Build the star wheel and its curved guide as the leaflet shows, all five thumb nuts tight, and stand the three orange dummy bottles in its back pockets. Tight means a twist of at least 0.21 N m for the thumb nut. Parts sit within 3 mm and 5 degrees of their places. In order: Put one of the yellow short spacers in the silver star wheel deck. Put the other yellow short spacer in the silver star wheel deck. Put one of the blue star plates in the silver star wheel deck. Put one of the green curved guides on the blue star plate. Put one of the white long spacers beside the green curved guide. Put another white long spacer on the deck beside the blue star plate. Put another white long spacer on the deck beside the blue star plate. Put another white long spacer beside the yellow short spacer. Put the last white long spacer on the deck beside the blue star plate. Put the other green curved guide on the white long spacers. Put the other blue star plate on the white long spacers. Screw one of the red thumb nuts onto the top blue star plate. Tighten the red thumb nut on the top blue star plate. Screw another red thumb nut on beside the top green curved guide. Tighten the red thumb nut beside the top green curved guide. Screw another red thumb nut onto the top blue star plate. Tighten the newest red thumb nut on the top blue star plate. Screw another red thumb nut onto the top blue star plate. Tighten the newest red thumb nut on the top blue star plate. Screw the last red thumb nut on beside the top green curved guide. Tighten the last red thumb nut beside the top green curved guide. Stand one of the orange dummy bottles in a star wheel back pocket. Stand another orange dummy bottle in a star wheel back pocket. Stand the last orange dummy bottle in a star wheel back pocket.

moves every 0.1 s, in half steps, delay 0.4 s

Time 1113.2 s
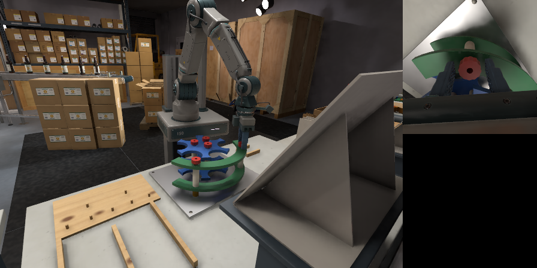C521 R541583434500600501515501401043e498460475

R500508500500372500500
R500510500501374498500
R500510500501382498460
R498508499500420500460
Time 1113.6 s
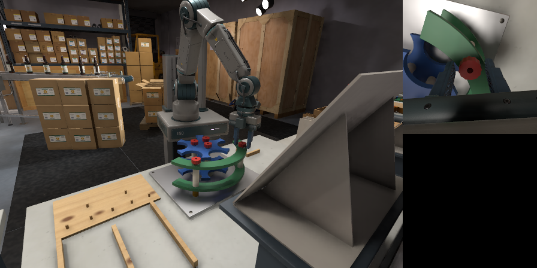C521 R541583434500600501586501450043e491462471

R498508499500472500470
R497508501500542500500
R497508501500596500500
R499508502500624500500
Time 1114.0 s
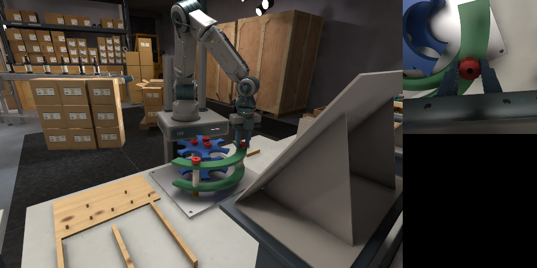C521 R541583434500600502595499532029e484465465

R499506502500630500500
R499506502500630500500
R499506502500630500500
R499506502500630500500
